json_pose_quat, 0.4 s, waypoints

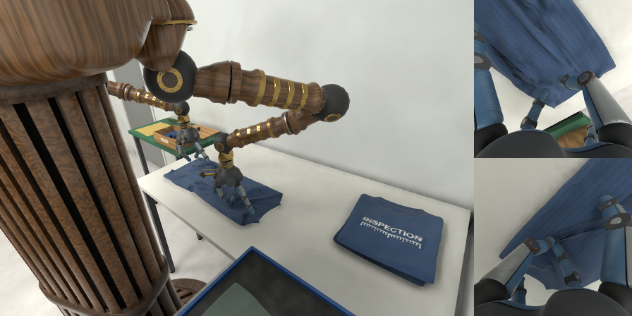R 361 -237 34, 0 0 -100, 90 -45 0, 0, tips 0 -8 180, 115 0 177, 0 11 180, -127 0 173. L 594 67 106, 3 -2 -100, -90 43 -3, 25, tips 0 22 179, 146 0 158, 0 -22 179, -146 0 157. Base. Camera -422 -579 694, 83 31 -47, 31 -95 -8
{"right": {"position": [0.361, -0.237, 0.034], "rotation": [0.002, 0.850, 0.526, 0.001], "gripper": 0.000, "thumb": [0.000, -0.008, 0.180], "index": [0.115, 0.000, 0.177], "middle": [0.000, 0.011, 0.180], "ring": [-0.127, 0.000, 0.173]}, "left": {"position": [0.594, 0.067, 0.106], "rotation": [0.007, -0.536, 0.844, -0.015], "gripper": 0.025, "thumb": [0.000, 0.022, 0.179], "index": [0.146, 0.000, 0.158], "middle": [0.000, -0.022, 0.179], "ring": [-0.146, 0.000, 0.157]}, "base": [0.000, 0.000, 0.000]}

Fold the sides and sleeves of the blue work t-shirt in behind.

{"right": {"rotation": [0.002, 0.850, 0.527, 0.001], "thumb": [0.000, 0.019, 0.162], "index": [0.116, 0.000, 0.177], "middle": [0.000, -0.026, 0.153], "ring": [-0.130, 0.000, 0.170]}, "left": {"position": [0.629, 0.069, 0.086], "rotation": [0.006, -0.573, 0.819, -0.012], "gripper": 0.034, "thumb": [0.000, 0.027, 0.179], "middle": [0.000, -0.027, 0.179]}}
